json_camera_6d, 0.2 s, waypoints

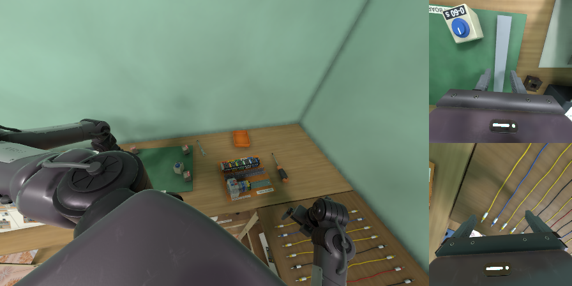R 335 341 572, 0 67 74, 73 51 -46, 110. L -454 137 744, 0 67 74, -100 7 -7, 43. Base. Head 43 48. Camera 713, 0 -67 -75
{"right": {"position": [0.335, 0.341, 0.572], "rotation": [0.682, -0.543, 0.490, 0.731, 0.507, -0.456], "gripper": 0.110}, "left": {"position": [-0.454, 0.137, 0.744], "rotation": [0.096, 0.739, -0.666, -0.995, 0.070, -0.066], "gripper": 0.043}, "base": [0.000, 0.000, 0.000], "head": [0.750, 0.838]}

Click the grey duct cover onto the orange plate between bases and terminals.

{"right": {"position": [0.336, 0.341, 0.572], "rotation": [0.682, -0.544, 0.489, 0.732, 0.508, -0.455], "gripper": 0.110}, "left": {"position": [-0.455, 0.164, 0.775], "rotation": [0.096, 0.741, -0.665, -0.995, 0.069, -0.066], "gripper": 0.043}, "base": [0.000, 0.000, -0.001], "head": [0.747, 0.838]}
